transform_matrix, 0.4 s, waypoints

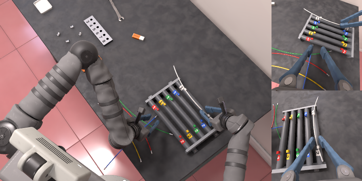R 624 -209 52, 21 64 -74, 95 -31 0, 14. L 444 -44 88, 67 -8 -74, -12 -99 0, 29. Camera 39 -349 1539, 30 28 -91, 58 -81 -6
right matrix: 0.229 0.951 0.208 0.624 0.705 -0.309 0.638 -0.209 0.671 0.001 -0.741 0.052; gripper: 0.014
left matrix: 0.731 -0.124 0.671 0.444 -0.092 -0.992 -0.084 -0.044 0.676 0.000 -0.736 0.088; gripper: 0.029

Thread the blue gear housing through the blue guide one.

right matrix: 0.230 0.950 0.209 0.623 0.706 -0.311 0.637 -0.210 0.670 0.001 -0.742 0.080; gripper: 0.024
left matrix: 0.731 -0.124 0.671 0.444 -0.092 -0.992 -0.084 -0.044 0.677 0.000 -0.736 0.088
